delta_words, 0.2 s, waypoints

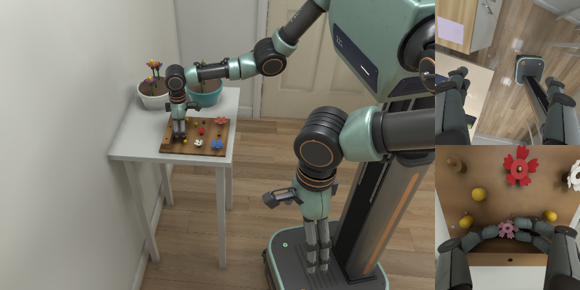R -157 921 1030, 0 100 -5, 2 -5 -100, 22, tips 0 -21 129, 12 17 130, -12 18 130. L 143 594 386, 0 100 0, -19 0 98, 126, tips 0 75 145, 12 -74 147, -12 -74 147. Base. Camera 931, -2 69 72, 100 2 0

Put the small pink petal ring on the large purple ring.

R right 2 down 1 tipaway 0 close 1t500501500i500499500m500499500 L right 0
